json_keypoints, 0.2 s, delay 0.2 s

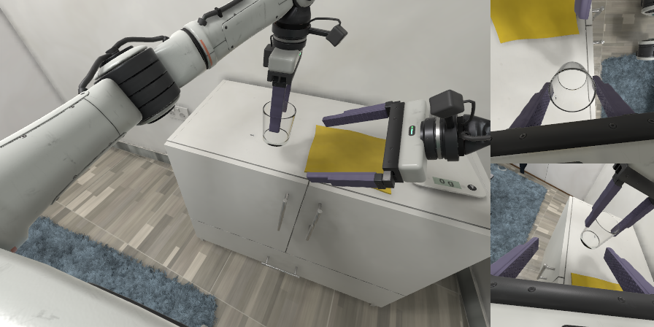R 515 -2 893, 18 82 -54, 96 -2 29, 128. L 605 113 882, 0 1 -100, -100 -4 0, 79. Camera 145 28 1206, 64 24 -73, 35 -94 0
{"right": {"points": [492.6, -100.8, 957.5, 443.8, -0.5, 871.4, 585.2, -3.5, 914.8]}, "left": {"points": [605.5, 112.8, 1001.5, 555.9, 111.3, 881.6, 654.9, 115.6, 881.5]}}

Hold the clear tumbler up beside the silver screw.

{"right": {"points": [494.3, -93.4, 908.6, 476.9, 36.5, 856.7, 611.3, -23.2, 873.1]}, "left": {"points": [597.3, 82.1, 1001.4, 552.9, 82.4, 881.3, 642.0, 82.6, 881.5]}}
